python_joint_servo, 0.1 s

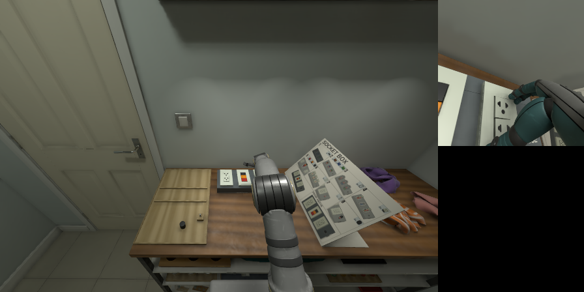R joints -14 39 -25 86 -11 26 43, 616 -85 70, 0 0 -100, 81 -59 1, 76, tips 13 -5 105, 20 83 105, 6 84 105. Torso joints 536. Base. Camera 27 159 676, 82 0 -57, 0 -100 0
arm.servo_j([-0.241, 0.687, -0.432, 1.495, -0.188, 0.461, 0.749])
arm.gripper.move(0.076)
arm.move_thumb(0.013, -0.005, 0.105)
arm.move_index(0.020, 0.083, 0.105)
arm.move_middle(0.006, 0.084, 0.105)
torso.move(0.536)
base.move(0.000, 0.000, 0.000)

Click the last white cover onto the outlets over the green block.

arm.servo_j([-0.228, 0.639, -0.419, 1.471, -0.181, 0.529, 0.716])
arm.move_thumb(0.013, -0.004, 0.105)
arm.move_index(0.020, 0.084, 0.105)
